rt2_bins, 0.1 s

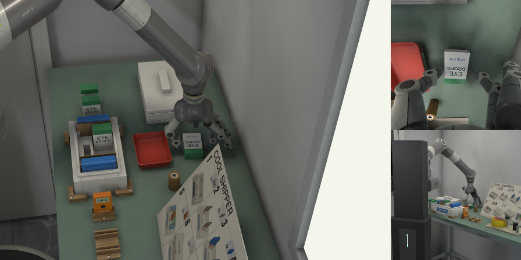R 635 -249 39, 3 -2 -100, 81 -59 3, 62, tips 0 -44 176, 30 106 171, 0 42 178, -30 106 170. Base. Camera -331 -1225 1394, 51 51 -69, 74 -67 4

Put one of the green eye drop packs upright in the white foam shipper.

0 128 128 128 128 128 128 148 128 128 128 128 130 126 128 128 128 128 132 125 128 128 128
